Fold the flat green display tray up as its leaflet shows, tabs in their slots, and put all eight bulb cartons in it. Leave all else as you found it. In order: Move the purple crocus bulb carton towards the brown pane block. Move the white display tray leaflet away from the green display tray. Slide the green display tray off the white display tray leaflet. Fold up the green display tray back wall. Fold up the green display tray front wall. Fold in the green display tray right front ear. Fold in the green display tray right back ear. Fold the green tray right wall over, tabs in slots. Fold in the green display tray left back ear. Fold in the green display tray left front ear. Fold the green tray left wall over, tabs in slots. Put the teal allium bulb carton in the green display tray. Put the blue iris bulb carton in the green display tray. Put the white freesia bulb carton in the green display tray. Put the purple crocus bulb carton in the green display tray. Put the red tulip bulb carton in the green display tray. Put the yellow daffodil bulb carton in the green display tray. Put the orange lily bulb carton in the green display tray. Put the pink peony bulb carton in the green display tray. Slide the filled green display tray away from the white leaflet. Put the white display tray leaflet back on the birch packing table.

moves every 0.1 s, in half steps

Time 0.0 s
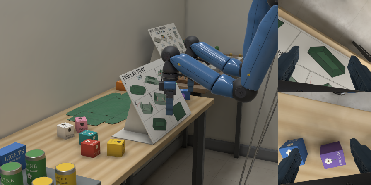C516 R566647766500600500489500401094e627612721 L531642662500600500489500401094e596608624

R500500500500500500474
R482500497501498508500
R456500495501494523500
R441500494502492531500
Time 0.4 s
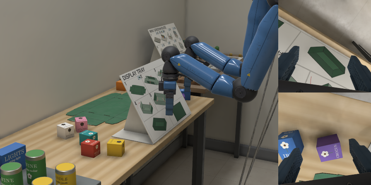C516 R560647766489599500492499400083e627612720 L531642662500600500489500401094e596608624

R437500493502490533500
R452500494504492524500
R479498499502498512500
hold
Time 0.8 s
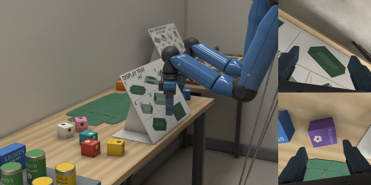C516 R551647765476597501495500400068e628612720 L531642662500600500489500401094e596608624

hold
R502508499
R502546499
R501580502500498500500
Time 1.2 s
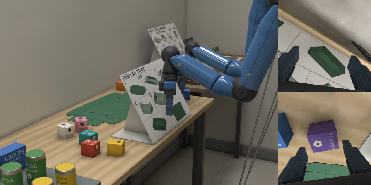C516 R552654765476597501496500400068e629612719 L531642662500600500489500401094e596608624

R503568501
R502534499
R500512500
hold
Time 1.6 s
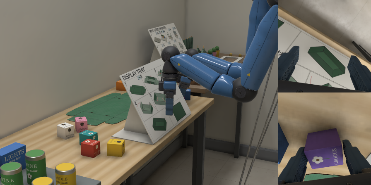C516 R552661765475597501496500400068e631613718 L531642662500600500489500401094e596608624

hold
R500498500500500500480
hold
R500500500
hold
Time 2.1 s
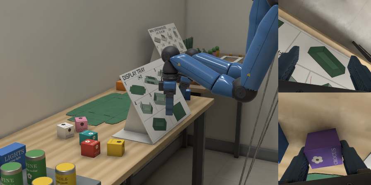C516 R552661765475597501496500400059e630613718 L531642662500600500489500401094e596608624

hold
hold
R500494500
R500456500503502501500
R500416500
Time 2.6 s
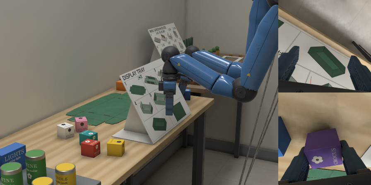C516 R552654765475597502495501400058e630613718 L530642662500600500489500401094e596608624

R501400502
R497404511
R489434550
R479466591
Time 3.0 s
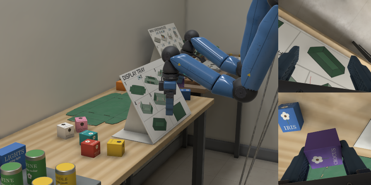C516 R550637772475597502496501400058e624612723 L531642662500600500489500401094e596608624

R474488614
R474496620
R475498619
R477504612
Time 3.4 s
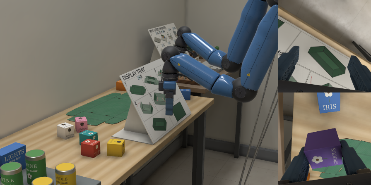C516 R544637798475597501496500400058e611607740 L530642662500600500489500401094e596608624

R482538581
R489576544
R497596516
R499594504
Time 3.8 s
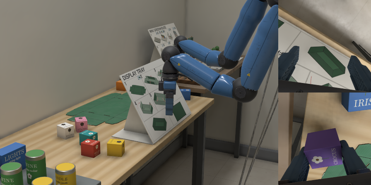C516 R542653807475597501496500400058e608604746 L531642662500600500489500401094e596608624

R499566498
R501534497
R501514497
hold
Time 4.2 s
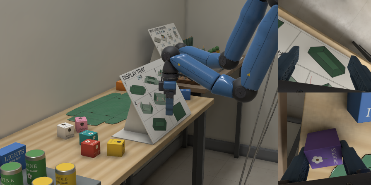C516 R542660807475597502495501400058e608605745 L531642662500600500489500401094e596608624

hold
hold
R499498498500500500512 L515498482501504504468
L530498463502510506500
R502496499 L538500454504510507500
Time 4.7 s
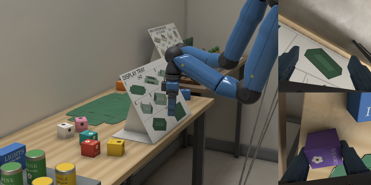C516 R542660807475597502495501400058e608605745 L534641658498600501485501401094e601610621

R502494499 L538500456504510507500
R502494499 L536500457502510508500
R500490500 L536500457501510508500
R500458500 L535500459502510508500
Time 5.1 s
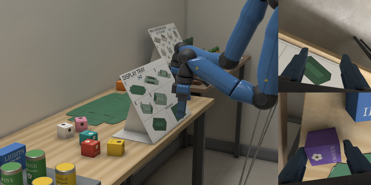C516 R542659807475597502495501400070e608605745 L542641649492600504477502403062e613612613

R497424497498502501500 L535500457502510508500
R489416478492512502500 L536500457502510508500
R480424456487526504500 L536500457501510508500
R470438434482538508500 L536500457501512508500
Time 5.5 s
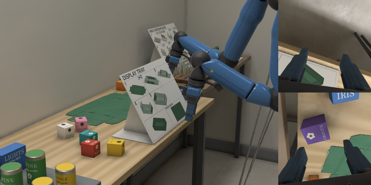C516 R540642802473596500486496401070e607605745 L550641640486599507470502405062e627612607

R464452421476544510500 L535500457502510508500
R463458417471546509500 L535500457502510508500
R460456416469548508500 L536500457501510508500
R460458414468548506500 L535500459501510508500
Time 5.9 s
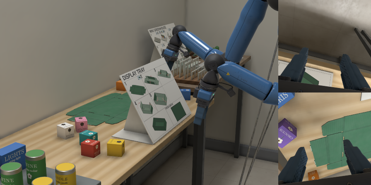C516 R532632785465593492453475415070e607606739 L558641630480598510462501408062e642610603

R460458416468546506500 L534500462500510506500
R460456416466546507500 L522500476499506504500
R463458419468542504500 L506500492
R478476450480526502500
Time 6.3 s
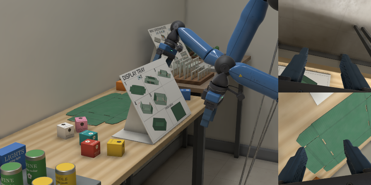C516 R524622766458589484430456444070e606607735 L562641625477597511457500410062e651607604

R491494484
hold
hold
hold
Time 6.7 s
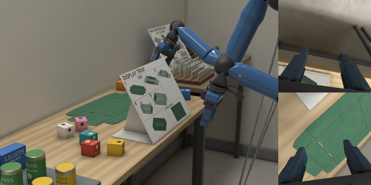C516 R522622764456588483428454448070e606607734 L562641625478597511457500409062e651607604

hold
R500494500 L500494500
R500482500e498482501 L500482500e500482500
R500466500e500464500 L500466500e500464500
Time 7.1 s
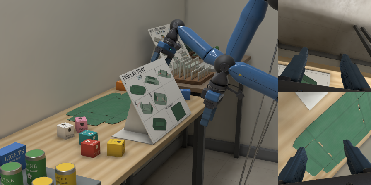C516 R522620764456588483428454448070e606606735 L562639625478597511458500409062e650606604

R500454500e498456501 L502454499e500456500
R502450499e497456503 L502450499e498460501
R502452499e497458503 L500452500e496460501
R500460500e498460501 L500460500e498460501
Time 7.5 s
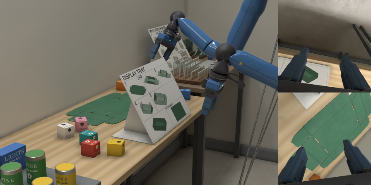C516 R523609764456588483428454448070e606596735 L562629625478597511458500409062e650597604

R500470500e502462499 L500470500e504458499
R500486500e504476499 Le504472499
hold
hold
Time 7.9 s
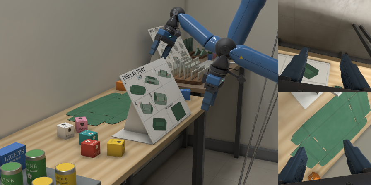C516 R523605764457588483428454448070e606591734 L562625625478597511458500409062e651591604

hold
hold
hold
L500498500 B504496498
B512490496
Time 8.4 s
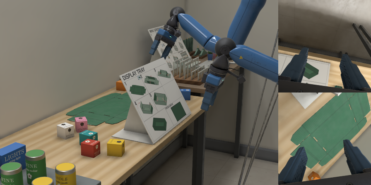C516 R522605765456588483428454448070e606591735 L562625625478597511457500410062e650591604

B520484493
B526479490
B531474488
B534471487
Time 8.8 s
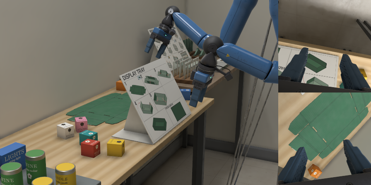C516 R516605778456588484427454450070e598591746 L551625638478597511455500411062e639591614

B534471487
B533472487
R505496496500500500500 B531475488
B526479490
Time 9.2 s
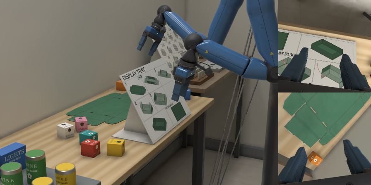C516 R507605798455588485425454453070e588591762 L537625656478597512451500413062e624591629

B519484493
R501496497 B511490496
hold
hold
